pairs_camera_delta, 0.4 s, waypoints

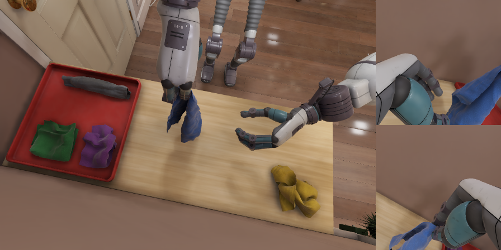R -14 -75 449, -4 33 94, -22 92 -33, 0, tips 21 51 153, 31 65 156, 6 59 153. L 172 -4 633, -88 -18 44, 32 -90 28, 39, tips 21 -29 153, 29 -87 154, 6 -88 154. Base. Camera 765, 3 -29 -96

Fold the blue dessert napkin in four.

R: position x=+3 y=-2 z=+0 rotation rx=+0.0 ry=+3.3 rz=+9.9 thumb thumb_x=+5 thumb_y=+35 thumb_z=-17 index index_x=-3 index_y=-27 index_z=-13 middle middle_x=+1 middle_y=-9 middle_z=-5 | L: position x=-9 y=+3 z=-2 rotation rx=+0.8 ry=-1.6 rz=+0.6 grip=+1 thumb thumb_x=+0 thumb_y=+0 thumb_z=+0 index index_x=+0 index_y=+0 index_z=+0 middle middle_x=+0 middle_y=+0 middle_z=+0
